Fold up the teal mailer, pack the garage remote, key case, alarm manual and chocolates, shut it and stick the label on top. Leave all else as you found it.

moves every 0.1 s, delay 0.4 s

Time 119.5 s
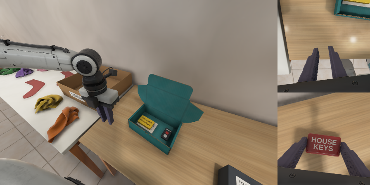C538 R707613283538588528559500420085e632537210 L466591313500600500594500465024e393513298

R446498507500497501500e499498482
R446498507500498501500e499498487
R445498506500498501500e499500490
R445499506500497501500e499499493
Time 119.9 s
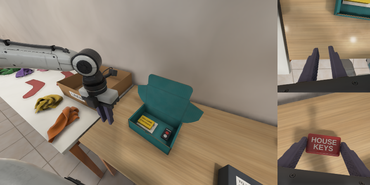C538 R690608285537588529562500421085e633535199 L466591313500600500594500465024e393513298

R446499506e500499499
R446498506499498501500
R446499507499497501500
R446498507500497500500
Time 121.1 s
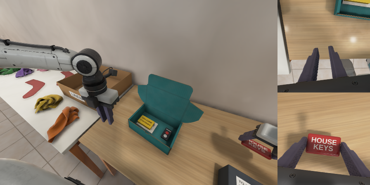C538 R619605294534588533570500428085e632529208 L466591313500600500594500465024e393513298

R448498513500497501500
R449497517500497501500
R449497520
R450497523500498500500
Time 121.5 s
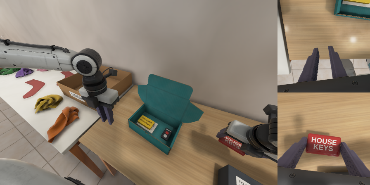C538 R595605297533588534572500431085e627524227 L466591313500600500594500465024e393513298

R451497524500497500500
R451496524500497501500
R451497523500497501500e462497534
R451497523501497500500
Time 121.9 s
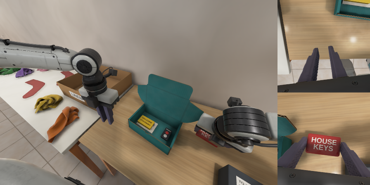C538 R573603305532588535574500433085e615520248 L466590313500600500594500465024e393513298

R451496523501497500500
R451496523
R451497523501497501500
R451498523501497500500
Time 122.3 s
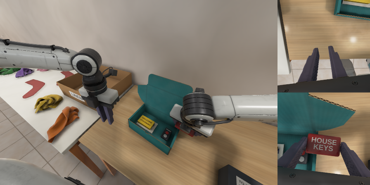C538 R552602316530588536577500436085e597520264 L466590313500600500594500465024e393513298

R453504523501497500500
R457513521
R473530514501498501500
R489543506
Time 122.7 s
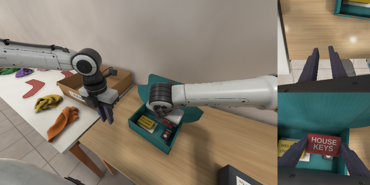C538 R530601326529588537579500438085e578522274 L466590313500600500594500465024e393513298

R498534502
R500518500
R500509499
R501508499500500500510
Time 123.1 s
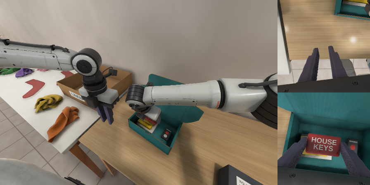C538 R518612332528588538580500440085e565530279 L466590313500600500594500465024e393513298

R501505500500500500509
hold
hold
hold
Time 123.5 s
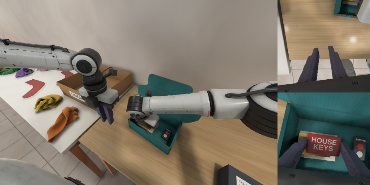C538 R517619332528588538580501440085e564533279 L466590313500600500594500465024e393513298

hold
hold
hold
hold
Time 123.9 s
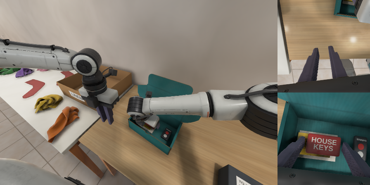C538 R517619332528588538580501440094e564534279 L466590313500600500594500465024e393513298

hold
R500479500 L504499518501493498540
R501458500499500500500 L509498535501485497540
R504450499498500501500 L511498542501482496540
R508452498496500503460 L511498542502483496540e512496508
R511453497495500504460 L510498542502483496540e513495508
R514454496494500504460 L510498541502482497537e514496509
R515455496494500503500 L511498541502482496500e516498510
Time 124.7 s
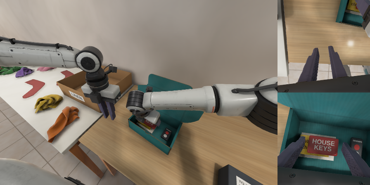C538 R518607332527589538580500441094e567526278 L469590323503600501598497479024e396513301

R516455496494501503500 L513497541502483496500e518498511
R516454496495501504500 L516498540502483496500e521498512
R516454496495500504500 L519498538502483496500e523498512
R516455496494500504460 L523498536502483496500e526498512
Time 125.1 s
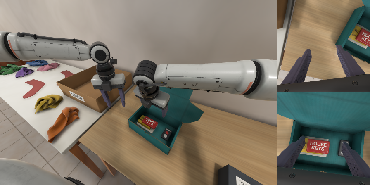C538 R524584330522593530581500441094e575516274 L473589343508600505599491508070e402511305

R516455497494500504460 L525498535502483496500
R519457500495500504462 L526498534503482496500
R522462505495500503500 L526498533503482497500
R525478518494500503500 L527498533502483496500
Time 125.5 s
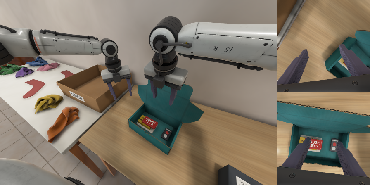C538 R530567328517596523580500441045e580509269 L480588358511599508594486530080e413511311

R526494528495500503500 L528499532502483496500e536504509
R517503521497500502500 L530501526502484496500e536503507
R506502508 L531501518502487497500
L520501508502492498500
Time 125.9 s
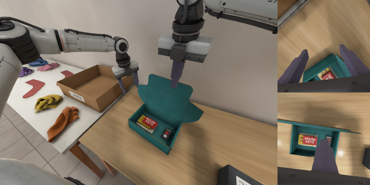C538 R539549330511598515580500441000e580505267 L492587373513598514582481554080e427512316

hold
hold
R500500500
L500499500
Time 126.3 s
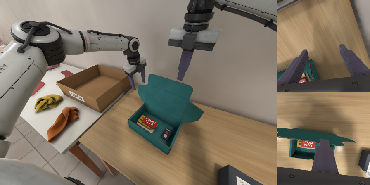C538 R544549336508599511581500441000e577507269 L504588382515597519568476570080e440514318

hold
R500502501
R500505501
R501508501500501500500
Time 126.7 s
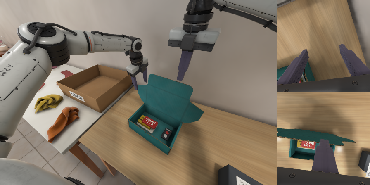C538 R544549336508599511581500441000e577506269 L505588382515597520567475570080e440514318

R501510501
R496508494
R486504481
R483503477
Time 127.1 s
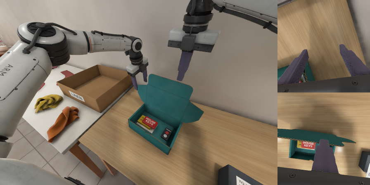C538 R544550337508599511580500441000e578507269 L505587383515597520567475570080e440514318

R488505483
R492509490
R494516492
R495526494
